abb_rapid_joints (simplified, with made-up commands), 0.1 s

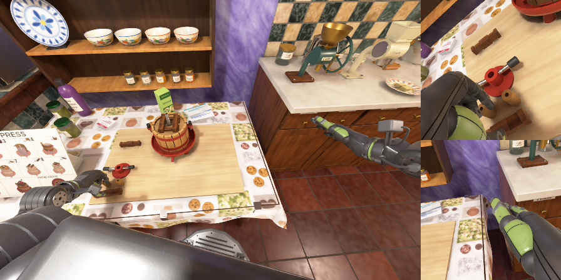R joints 67 83 -76 120 -99 30 -121, 459 -240 286, 7 67 -74, 99 -10 1, 28, tips 55 104 74, 26 141 100, 5 154 102, -18 145 97, -40 123 85. L joints -48 24 45 125 43 -58 7, 220 484 85, 1 -1 -100, -93 -38 0, 19, tips 15 -23 124, 15 -70 126, 7 -43 74, -10 -40 66, -21 -39 60. Torso joints 446. Base. Camera 94 17 674, 61 14 -78, 22 -98 0
T_ROB_R: MoveAbsJ [67.1,82.8,-75.5,120.2,-99.2,30.4,-120.7], v10, fine, tool0;
T_ROB_R: g_MoveTo 28.4;
T_ROB_R: Set_thumb [55.1,104.1,74.3];
T_ROB_R: Set_index [26.4,141.1,100.1];
T_ROB_R: Set_middle [4.7,153.9,101.5];
T_ROB_R: Set_ring [-17.6,144.8,97.3];
T_ROB_R: Set_little [-39.7,122.9,85.0];
T_ROB_L: MoveAbsJ [-47.7,24.3,44.9,125.4,42.7,-58.0,6.7], v10, fine, tool0;
T_ROB_L: g_MoveTo 18.6;
T_ROB_L: Set_thumb [14.9,-23.3,124.4];
T_ROB_L: Set_index [14.8,-70.4,125.7];
T_ROB_L: Set_middle [6.7,-43.4,73.7];
T_ROB_L: Set_ring [-10.1,-40.2,65.9];
T_ROB_L: Set_little [-21.1,-39.2,59.7];
Set_torso [446.0];
Set_base [0.0,0.0,0.0];

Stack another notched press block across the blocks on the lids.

T_ROB_R: Set_index [26.4,143.6,96.1];
T_ROB_R: Set_middle [4.8,153.8,101.5];
T_ROB_R: Set_ring [-17.9,143.9,97.9];
T_ROB_R: Set_little [-39.6,122.8,84.8];
T_ROB_L: MoveAbsJ [-47.2,23.6,43.2,123.7,41.5,-56.1,5.8], v100, fine, tool0;
T_ROB_L: g_MoveTo 18.4;
T_ROB_L: Set_thumb [14.9,-23.4,124.4];
T_ROB_L: Set_index [14.6,-70.1,125.7];
T_ROB_L: Set_middle [6.6,-43.4,73.3];
T_ROB_L: Set_ring [-10.2,-39.8,65.1];
T_ROB_L: Set_little [-20.7,-39.2,60.0];
Set_base [0.0,-0.3,0.0];
